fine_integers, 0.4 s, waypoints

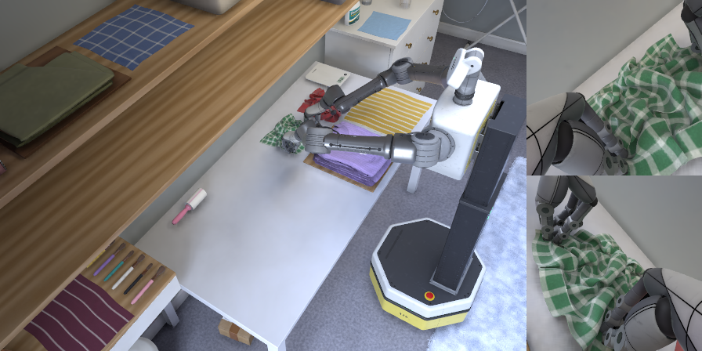R 771 -103 19, 1 0 -100, 87 49 0, 0, tips 18 45 134, 25 56 136, 6 54 135, -11 56 132. L 774 85 18, 0 0 -100, -100 7 0, 0, tips 17 -40 135, 24 -54 136, 8 -55 136, -11 -52 131. Base. Camera -142 1456 1685, 42 -52 -75, -82 -57 -7
77099,-10346,1929,15876,27058,48,0,1773,4548,13381,2529,5552,13595,622,5361,13497,-1139,5581,13171,77370,8463,1766,-21451,22940,7,0,1676,-4047,13543,2447,-5427,13575,836,-5479,13620,-1148,-5166,13089,0,0,0

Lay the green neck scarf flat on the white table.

77108,-10382,1897,15880,27064,21,0,1798,4679,13248,2433,5242,13470,585,5329,13467,-1141,5626,13169,77517,8566,1847,-21450,22938,35,0,2362,-8675,11072,1814,-2884,12256,492,-3934,12805,-1149,-5202,13087,-18,-2,0
